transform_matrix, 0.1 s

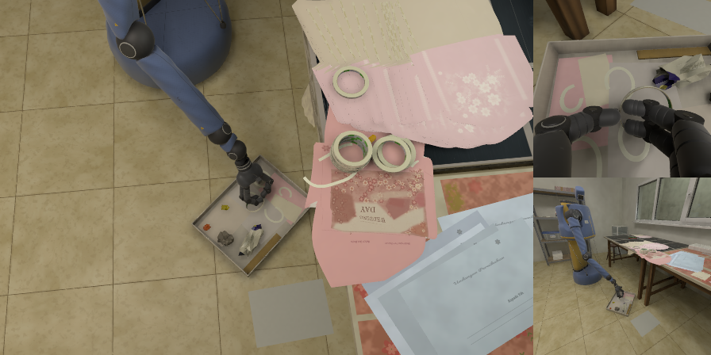R 823 -350 51, 57 -12 -81, -21 -98 0, 3, tips 0 -14 158, 15 10 160, -15 14 160. Camera 1173 -807 1894, -20 28 -94, 78 63 2
matrix: 0.794 -0.208 0.571 0.823 -0.168 -0.978 -0.123 -0.350 0.584 0.001 -0.812 0.051; gripper: 0.003; thumb: 0.000 -0.014 0.158; index: 0.015 0.010 0.160; middle: -0.015 0.014 0.160

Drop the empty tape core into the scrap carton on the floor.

matrix: 0.794 -0.209 0.571 0.824 -0.168 -0.978 -0.123 -0.350 0.584 0.002 -0.812 0.051; gripper: 0.002; thumb: 0.000 -0.015 0.158; index: 0.015 0.009 0.160; middle: -0.015 0.013 0.160
